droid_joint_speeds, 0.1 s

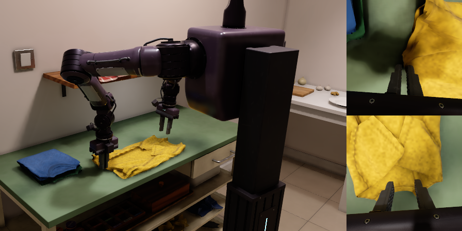R joints 91 19 -126 76 -49 10 51, 542 -101 862, 3 11 -99, 98 18 5, 36. L joints 82 44 -123 89 -49 -9 -35, 470 261 803, 7 1 -100, 18 -98 0, 9. Torso joints 808. Base. Camera -736 837 1492, 75 -58 -33, -60 -80 4

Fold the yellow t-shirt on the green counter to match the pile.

[0.00, 0.00, 0.00, 0.00, 0.00, 0.00, 0.00, 0.68, 0.02, 0.04, -0.01, 0.01, 0.00, 0.02, -0.03, 0.80, 0.000, 0.000, 0.000, 0.00]
